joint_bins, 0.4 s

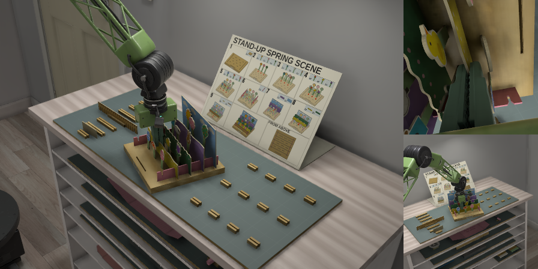R joints 5 53 83 1 43 41, 990 -76 51, 1 1 -100, -72 -69 -2, 2. Torso joints 696. Base. Camera 1442 -1122 806, -25 81 -53, 95 30 1

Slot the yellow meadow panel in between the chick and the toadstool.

128 128 128 128 128 128 42 128 128 128 128
